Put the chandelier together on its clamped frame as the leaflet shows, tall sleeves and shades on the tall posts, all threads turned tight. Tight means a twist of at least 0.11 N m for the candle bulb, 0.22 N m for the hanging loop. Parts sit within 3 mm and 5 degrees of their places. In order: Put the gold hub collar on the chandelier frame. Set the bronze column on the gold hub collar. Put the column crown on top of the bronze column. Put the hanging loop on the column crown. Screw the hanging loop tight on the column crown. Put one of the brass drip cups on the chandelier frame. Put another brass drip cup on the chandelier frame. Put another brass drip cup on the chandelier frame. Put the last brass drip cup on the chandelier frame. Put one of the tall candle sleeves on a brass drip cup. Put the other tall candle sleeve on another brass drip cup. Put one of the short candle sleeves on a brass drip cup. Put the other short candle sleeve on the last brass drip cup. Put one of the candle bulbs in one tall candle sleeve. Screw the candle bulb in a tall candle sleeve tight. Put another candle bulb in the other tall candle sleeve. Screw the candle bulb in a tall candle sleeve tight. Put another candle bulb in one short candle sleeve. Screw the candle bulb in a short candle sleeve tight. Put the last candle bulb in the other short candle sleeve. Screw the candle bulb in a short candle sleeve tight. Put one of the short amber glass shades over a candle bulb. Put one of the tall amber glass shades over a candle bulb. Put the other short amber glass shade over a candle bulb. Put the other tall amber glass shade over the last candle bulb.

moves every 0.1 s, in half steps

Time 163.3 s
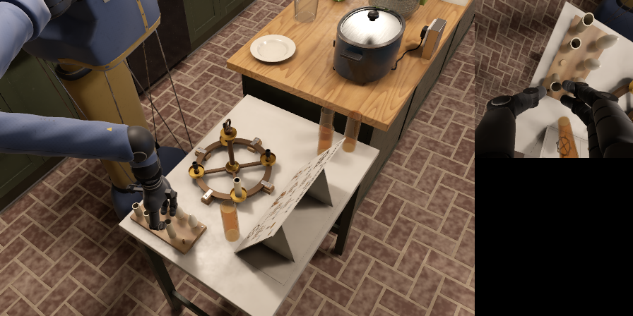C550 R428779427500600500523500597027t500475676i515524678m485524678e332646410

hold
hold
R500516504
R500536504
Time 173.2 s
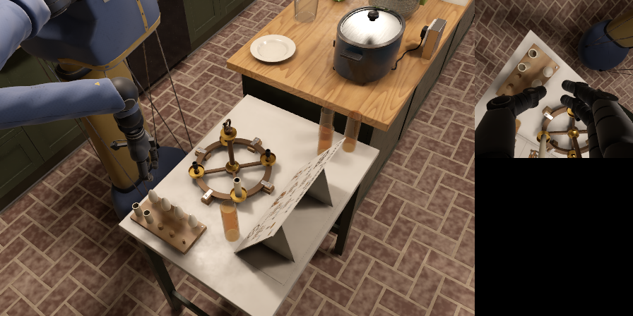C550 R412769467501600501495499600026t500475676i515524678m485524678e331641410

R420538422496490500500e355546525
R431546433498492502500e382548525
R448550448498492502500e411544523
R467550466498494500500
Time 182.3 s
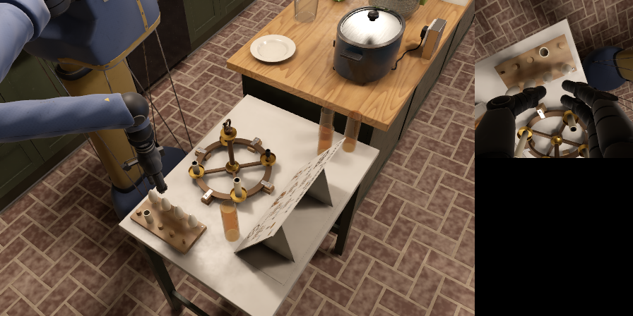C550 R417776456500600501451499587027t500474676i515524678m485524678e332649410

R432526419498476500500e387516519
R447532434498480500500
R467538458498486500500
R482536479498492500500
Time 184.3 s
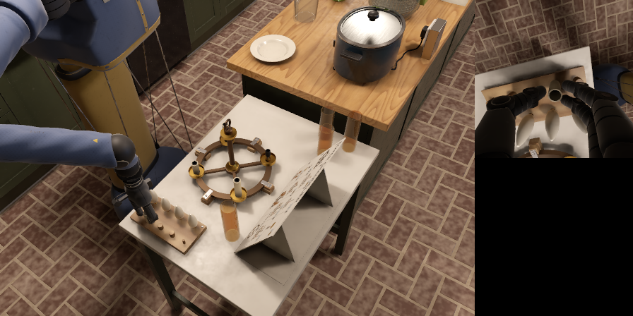C550 R407797443499600500440500580027t500474676i515524678m485524678e320657412

hold
hold
Rt500503500i500495500m500496500
Rt500504500m500495500
Rt500504500i500495500m500495500
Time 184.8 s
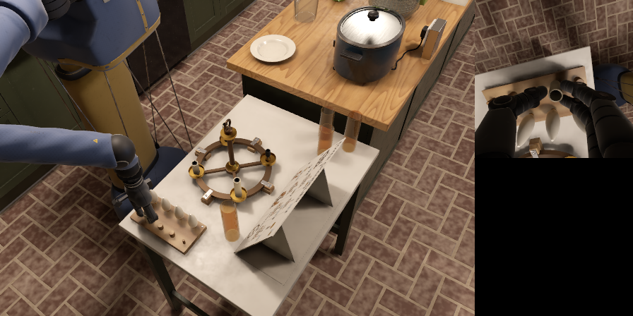C550 R407797443499600499440500580022t500477676i515521678m485521678e320657412

Rt500504500i500494500m500495500
Rt500504500i500495500m500495500
Rt500499500i500498500m500499500
Rt500504499i500497499m500497499
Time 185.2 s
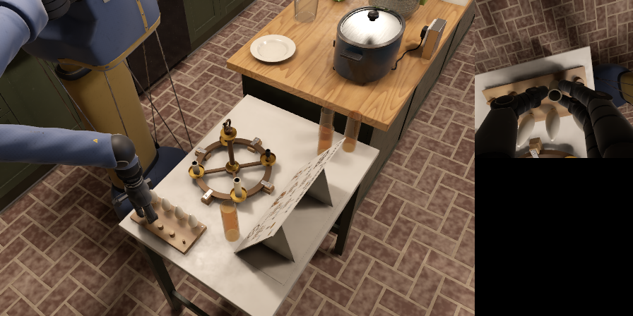C550 R407797443500600499440500580017t500478677i515517679m485518678e320657412

Rt500508497i500494497m500494497
R500494502t500512495i500491496m500492496
R498476504m500492497e492492503
R500452504t500511496e478484502
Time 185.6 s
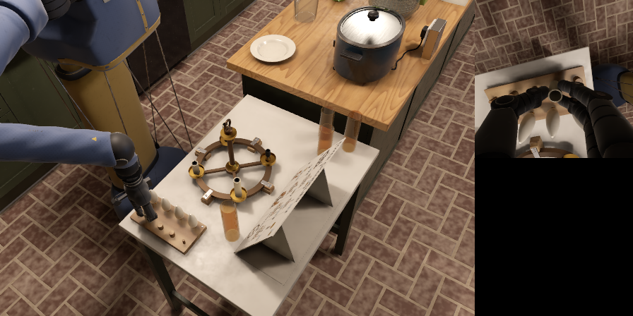C550 R407794443500600499440500580013t500481676i515516678m485517677e319656412

R504426504e474480504
R512408503i500491497m500492497e480478501
R538402501e510476497
R568406501e549472490
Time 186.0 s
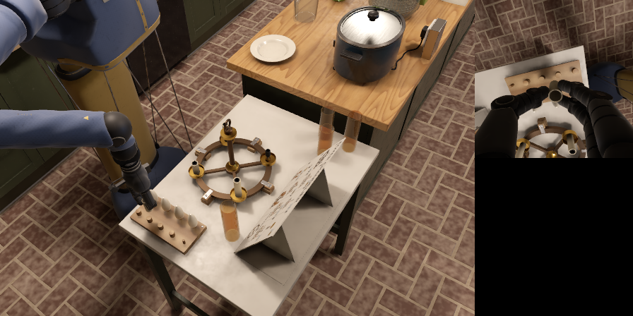C550 R413776443501600499440501580013t500481676i515516678m485517677e316651412

R595414507e581468484
R605426512e597468485
R610436520e607468488
R612444526e616466493
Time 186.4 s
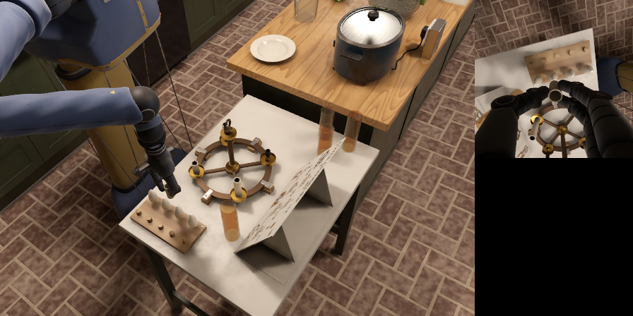C550 R435762445500600500440500580013t500481676i515516678m485517677e336644410

R613450532e620468499
R613454538502500500500e615474503
R612460544e617474511
R610466550e622460519
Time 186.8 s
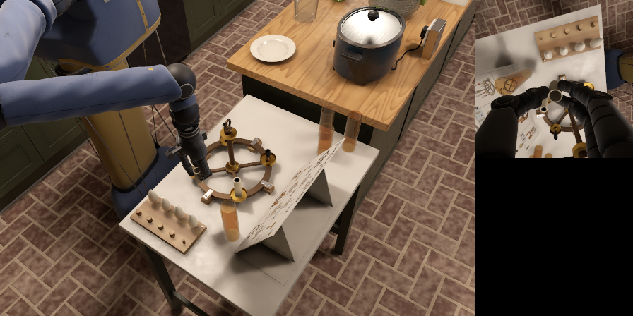C550 R458753453499600501440499580013t500481676i515516678m485517677e362637410

R607470556e622450527
R603474562e619464531
R599482569e611484532
R598486575e613494538
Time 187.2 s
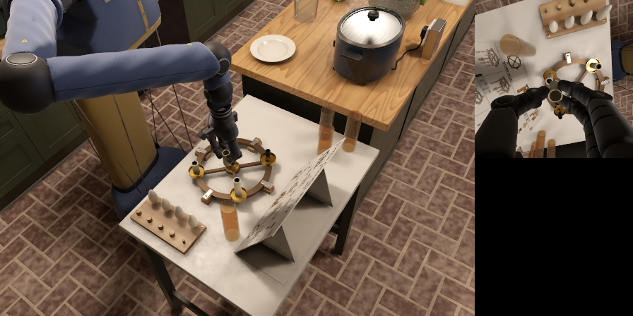C550 R481749466499600500440499580013t500481676i515516678m485517677e388629417

R594490581e609500540
R591496587502498500500e610500546
R585506592e611476558
R581514596e607478562
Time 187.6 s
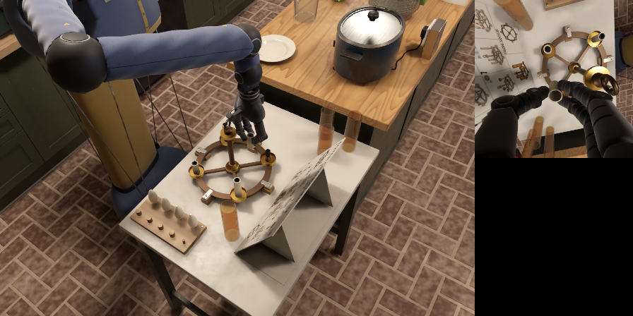C550 R500750484498600501439498579013t500481676i515516678m485517677e413626427

R571528597e599506559
R559544594
R542560573
R524570546
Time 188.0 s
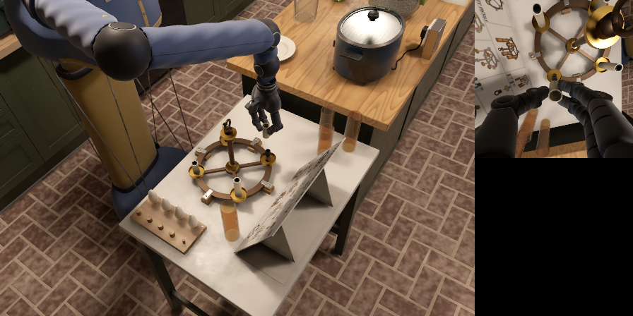C550 R511761501498600501439498580013t500481676i515516678m485517677e432630439

R510566521
R501554510
R498534502e504522500
R496518500
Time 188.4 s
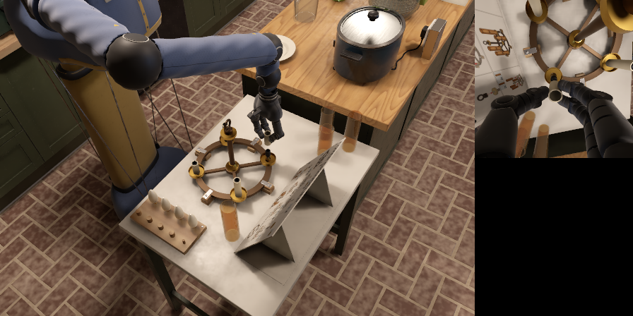C550 R512771502498600501439498579013t500481676i515516678m485517677e437638441

R498504502
hold
hold
hold
hold
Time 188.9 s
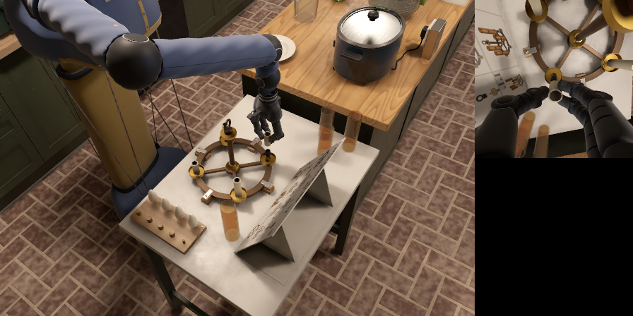C550 R512772502499600501439498579013t500481676i515516678m485517677e436638441

R500514502
R500532500498500502500
R498542500
R500538502
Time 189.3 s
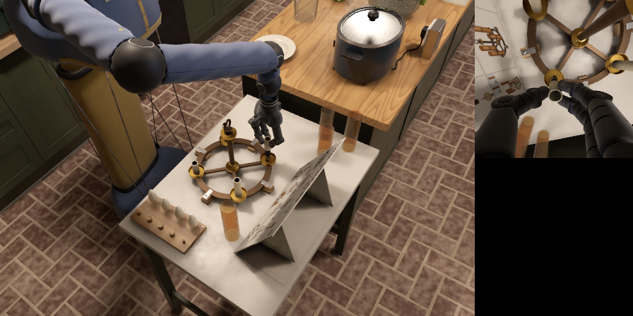C550 R512779502497600501439498579013t500481676i515516678m485517677e438642442

R498526502
R496514502
R498504502
hold
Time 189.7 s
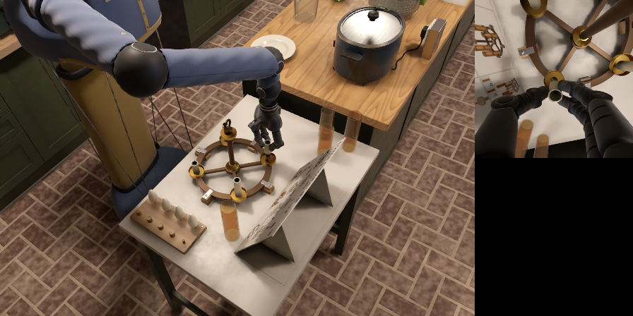C550 R512782502498600501439498579013t500481676i515516678m485517677e438645442

hold
hold
R500518504
R500538504
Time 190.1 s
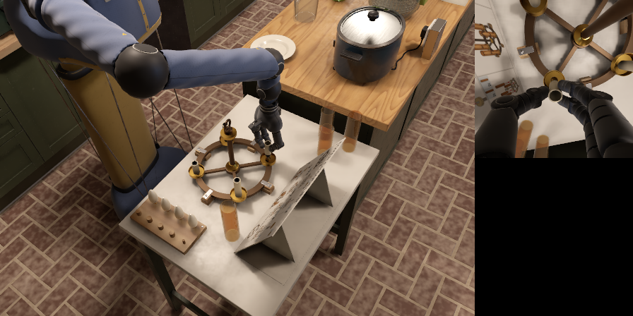C550 R512785502497600501439498579013t500481676i515516678m485517677e439645443

R500550502500500502500e513534509
R500546502e513530509
R500530502
R498516502
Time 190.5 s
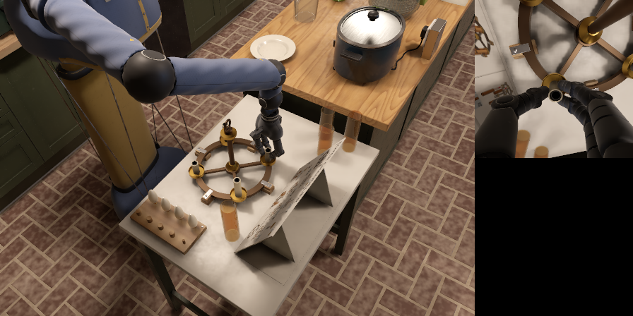C550 R512793502496600501439497579013t500481676i515516678m485517677e441651444

hold
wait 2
Rt500505498i500495498m500496499
R500496504t500501500i500499500m500499500
R500494504t500499500i500502500m500502500
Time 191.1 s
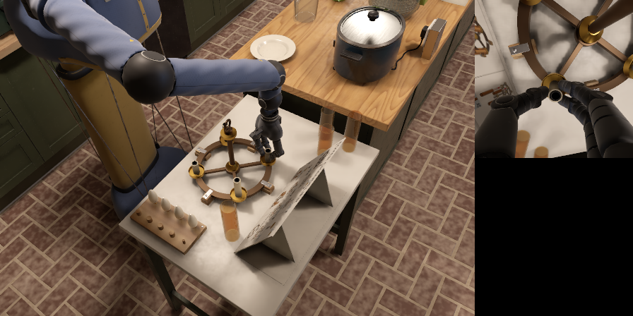C550 R512793502497600501439497579015t500480676i515517678m485518678e441652444

R498488502t500498500i500503500m500503500
R498472502t500496500i500504500m500504500
R498454502t500491500i500510500m500508500
R500442494500496500500t500493500m500508500
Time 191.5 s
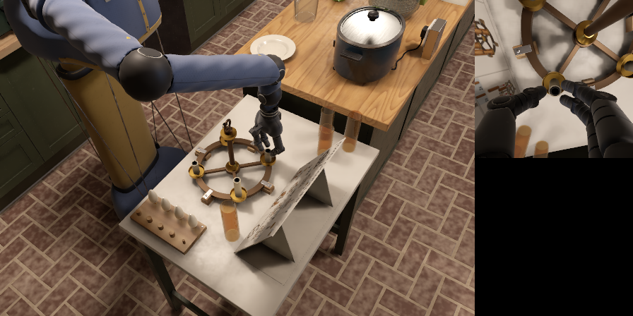C550 R512789502497600501439497579024t500475676i515522678m485522678e440649443

R497440480500488500500
R490446449500474500500e468454476
R482452415498462500500e456450469
R470458394498452500500e441454460
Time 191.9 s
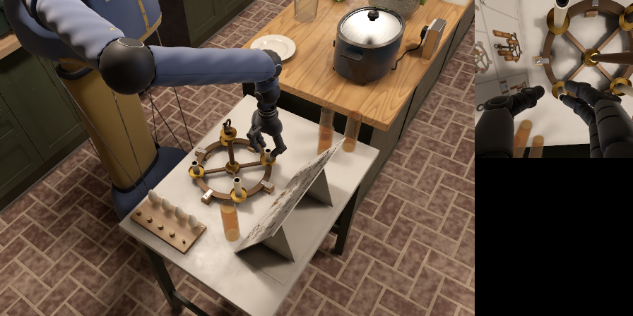C550 R510777488498600500424498564034t500471676i515528678m485528678e433639438

R458466391500446500500e428458455
R448468392500444500500
R440472396500442500500
R429476403498440500500
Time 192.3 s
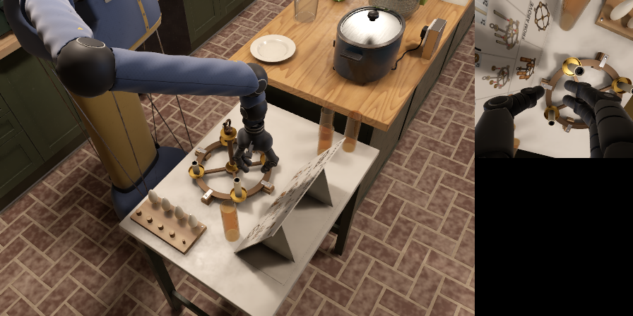C550 R498771465498600500404499528035t500471676i515528678m485528678e416630429

R419482410498440500500e407472457
R410484417500440500500e401472459
R402488425500440500500e399478463
R395494434500440500500e395488466
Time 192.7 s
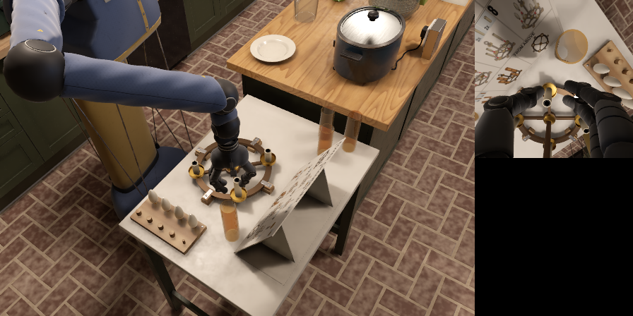C550 R479769448500600499401500484035t500471676i515528678m485528678e395624420

R390500444500442500500e391494468
R386508456500444500500
R387516466500448502500
R400528477500454502500e396546474
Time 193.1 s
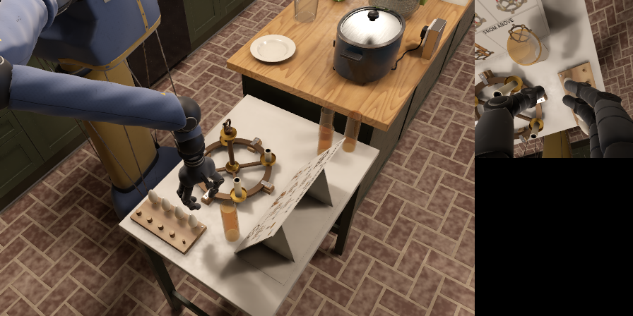C550 R455771438500600500415500447035t500471676i515528678m485528678e371623414

R417536488500462500500e402580475
R445542494500474500500e435582483
R474540500500484502500e471564490
R494530502e492546495
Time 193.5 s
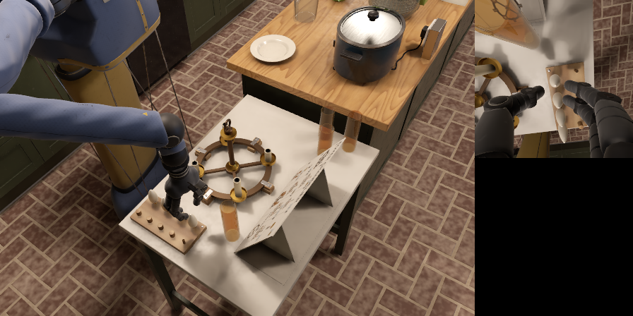C550 R446780437500600501426500433035t500471676i515528678m485528678e357638410

R500516504498498500500e492534497
Re494518498
hold
R498496502
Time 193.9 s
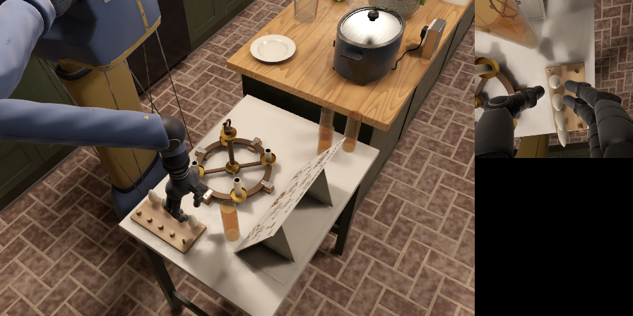C550 R446782437500600500426500433035t500471676i515528678m485528678e356642409

hold
hold
hold
R500516504502502500500e498522498
R502536504e502540498
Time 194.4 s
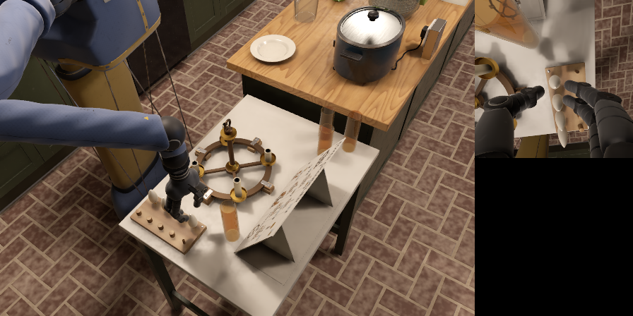C550 R446783437500600500426500433035t500471676i515528678m485528678e356643409

R498552502e508546499
R500556502500500500500
R498550502
R498542504
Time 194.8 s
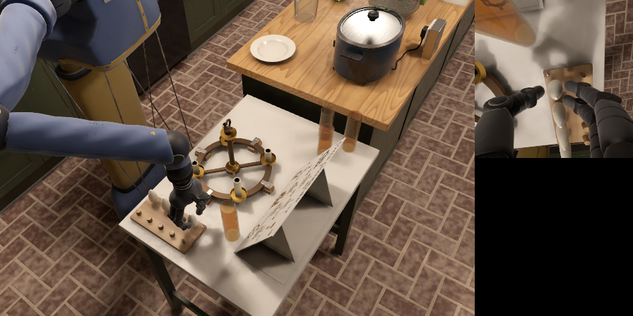C550 R446793437499600501425500433035t500471676i515528678m485528678e359651409

R498528502
R498516502
hold
hold
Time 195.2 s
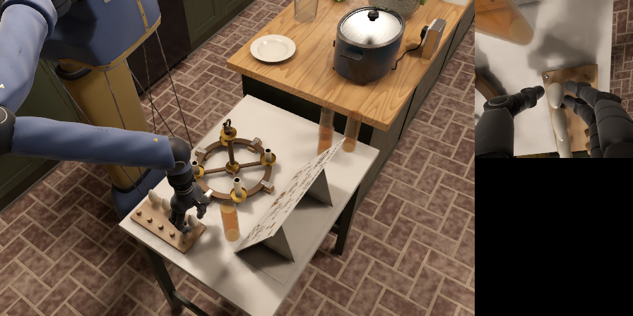C550 R446799437500600501425500433035t500471676i515528678m485528678e360653409

hold
Rt500504500i500494499m500495500
hold
Rt500504500i500495500
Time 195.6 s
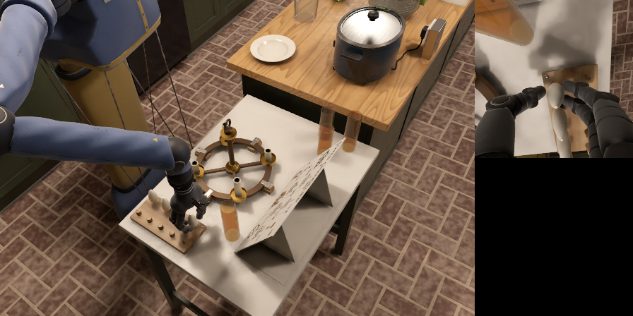C550 R446799437500600501425500433028t500474676i515524678m485525678e360653409

Rt500504500i500496500m500495500
Rt500504500i500496500m500495500
Rt500499500i500499500m500499500
Rt500503499i500498499m500498499
Rt500507497i500496498m500496498
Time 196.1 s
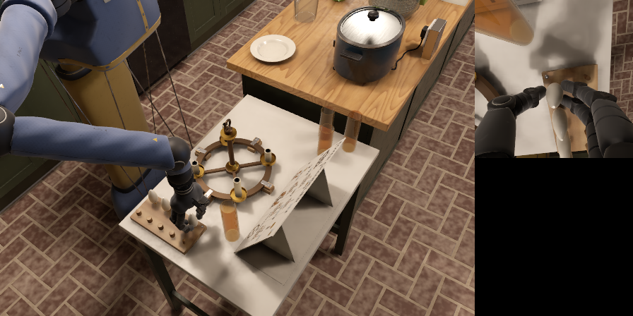C550 R446799437500600501425500433024t500475676i515522678m485522678e360653409

Rt500510497i500494498m500494498
Ri500494498m500494498
R500484504i500493498m500493498
R500464504
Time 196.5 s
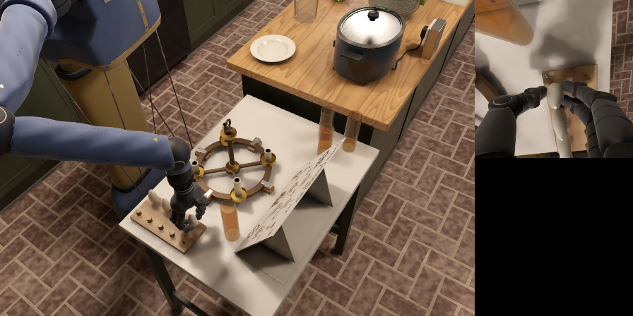C550 R446799437500600501425500433021t500477676i515521677m485522678e359653409

R502436506500492500500
R507410510500478500500e490460501
R524396522498462500500e506446502
R545392537498446502500
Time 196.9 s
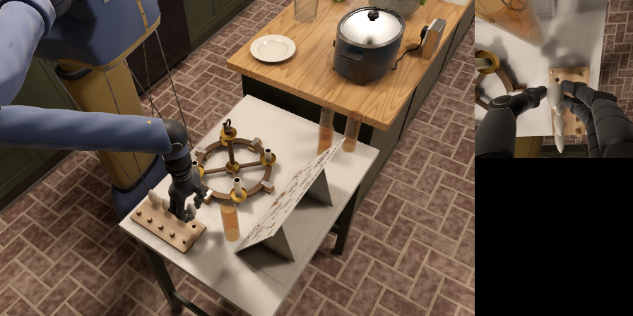C550 R447785438500600501433501426021t500477676i515521677m485521678e357644409

R562398550498436502500
R574404555500430502500
R579414562500428502500
R585422566498428502500e598446525
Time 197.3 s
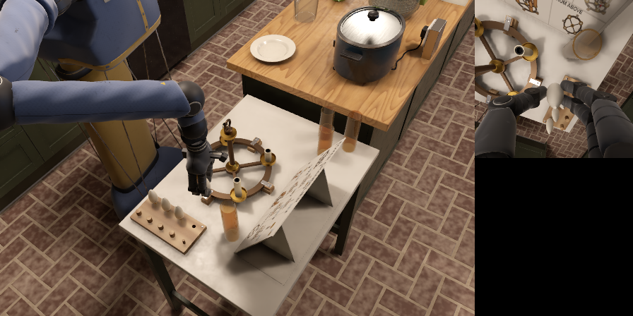C550 R460765448500600500474500404021t500477676i515521677m485521678e371634412

R583434566498434502500e598450529
R581448562500442502500e590462529
R568472555500452500500e574480525
R553498542500464500500e562496519
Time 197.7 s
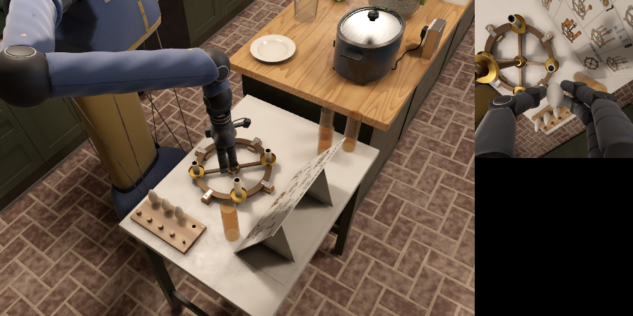C550 R479752462500600499523499403021t500477676i515521677m485521678e390625418

R530524526500478500500e541512511
R513540511
R502538504500498498500
R498524504
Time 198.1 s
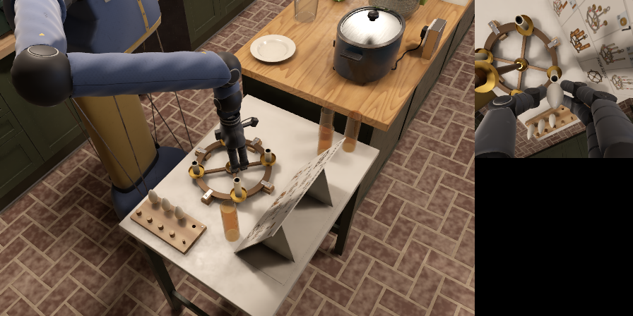C550 R484760465499600499533500406021t500477676i515521677m485521678e397628420

R498508504
R498502504
hold
R498498502
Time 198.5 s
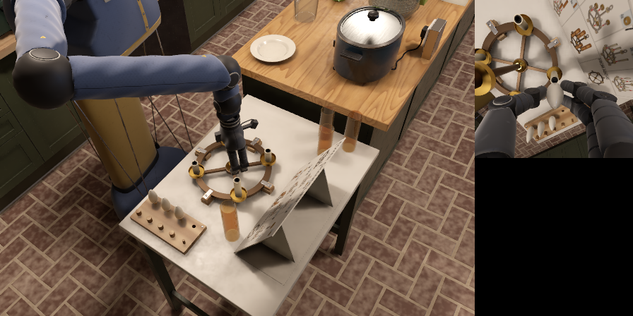C550 R484761465500600499533499406021t500477676i515521677m485521678e397629420

hold
hold
hold
R498512502502500502500
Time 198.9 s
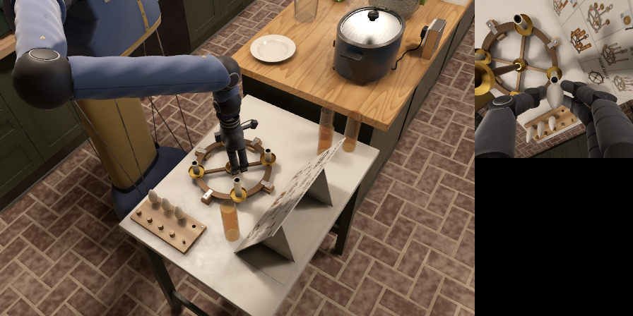C550 R484761465500600499533499406021t500477676i515521677m485521678e397629420

R498530500504500506500
R498540500
R502536500
R500526504
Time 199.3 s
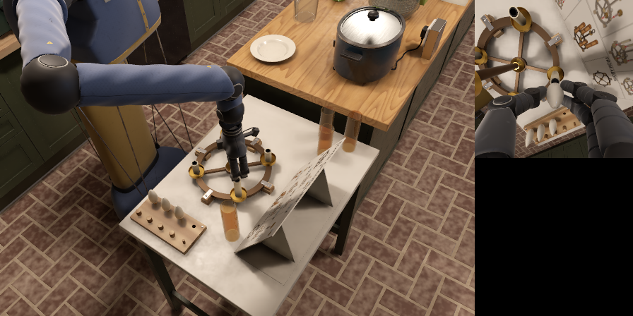C550 R483769464497600502533502406021t500477676i515521677m485521678e399634420

R500512504
R498502504
hold
R498498502
